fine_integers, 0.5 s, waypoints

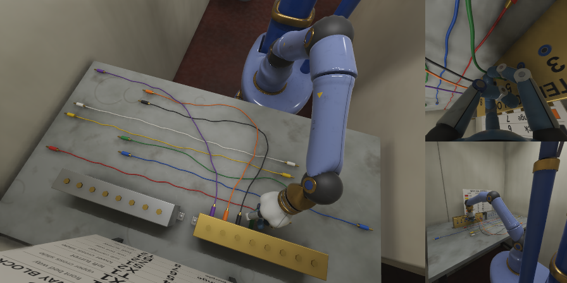R 683 35 61, 38 -28 -88, 92 11 36, 22, tips 0 28 101, 8 -13 137, -5 -13 135. Base. Camera 706 -96 676, -34 -9 -94, -30 95 2
68286,3501,6057,18184,19297,817,2190,0,2771,10067,795,-1262,13678,-495,-1333,13549,0,0,0

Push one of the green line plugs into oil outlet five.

68104,3597,5940,18107,19266,947,0,0,-968,13217,1194,625,13063,-1201,956,13032,49,0,-1
